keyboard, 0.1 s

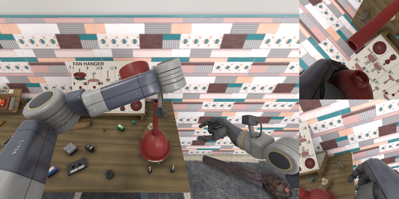R 199 407 348, -74 62 28, 34 -1 94, 29, tips 15 17 125, 15 77 125, 6 43 75, -10 41 65, -22 39 59. L -46 262 479, -79 27 56, -62 -42 -66, 96, tips 16 12 123, 21 -104 125, 4 -107 125, -13 -109 121, -28 -103 103. Base. Head 0 36. Camera 1378, 0 59 81, 100 0 0

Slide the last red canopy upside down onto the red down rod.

L> d8 r8 s5 i6 e3 j3 x9
